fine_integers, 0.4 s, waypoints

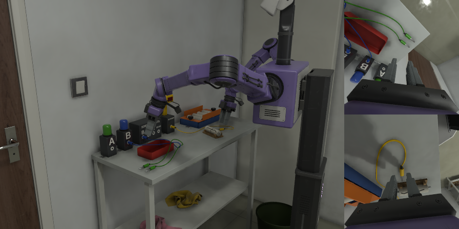R 406 -221 904, 15 29 -95, -88 47 0, 28. L 503 412 1022, 31 9 -95, -29 96 0, 28. Camera -241 1514 1479, 48 -83 -28, -87 -49 -1
40603,-22103,90356,-14714,24408,2458,2766,50309,41182,102239,-4202,27854,657,2833

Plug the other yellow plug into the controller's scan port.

40684,-21589,86636,-13265,25146,2213,2766,50325,41186,102235,-4199,27855,653,2833
